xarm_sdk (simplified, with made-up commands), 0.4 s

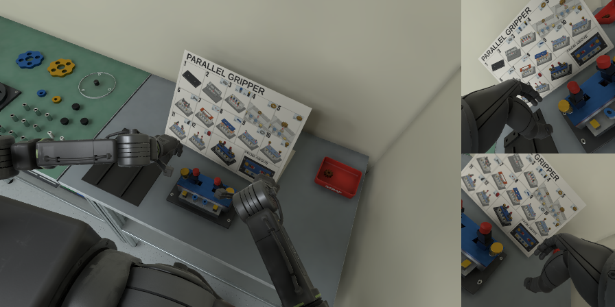R 422 -274 152, 0 0 -100, 99 -15 0, 44, tips 12 11 104, 20 68 106, 5 68 105, -8 34 55, -18 33 50. L 465 -21 139, 1 -1 -100, -99 15 -1, 44, tips 13 -11 104, 20 -67 106, 6 -67 106, -8 -34 54, -18 -33 47. Base. Camera 70 -265 876, 53 11 -84, 28 -96 6
right.set_servo_cartesian([422.1, -274.4, 152.1, 179.9, -0.1, 81.5])
right.set_gripper_position(460)
right.move_thumb(12.4, 11.5, 104.2)
right.move_index(19.8, 67.8, 105.5)
right.move_middle(5.1, 67.6, 105.0)
right.move_ring(-8.4, 33.7, 55.2)
right.move_little(-17.5, 33.1, 49.9)
left.set_servo_cartesian([465.2, -21.2, 139.2, -179.6, -0.4, -98.8])
left.set_gripper_position(463)
left.move_thumb(12.8, -10.9, 104.5)
left.move_index(20.0, -67.3, 105.6)
left.move_middle(5.5, -67.5, 105.5)
left.move_ring(-8.0, -33.8, 54.0)
left.move_little(-18.0, -33.0, 47.4)
base.move(0.0, 0.0, 0.0)

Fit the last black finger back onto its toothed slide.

right.set_servo_cartesian([422.3, -274.4, 152.3, 179.9, 0.0, 81.5])
right.set_gripper_position(462)
right.move_thumb(12.5, 11.7, 104.2)
right.move_index(19.8, 68.0, 105.5)
right.move_middle(5.1, 67.2, 105.0)
right.move_ring(-8.5, 33.7, 55.1)
right.move_little(-17.2, 33.1, 50.0)
left.set_servo_cartesian([465.5, 21.9, 152.1, -179.8, -0.2, -98.8])
left.set_gripper_position(469)
left.move_thumb(12.9, -10.2, 104.5)
left.move_middle(5.5, -67.8, 105.5)
left.move_ring(-8.0, -33.8, 55.6)
left.move_little(-17.7, -32.7, 49.9)
base.move(-0.1, 0.0, 0.0)
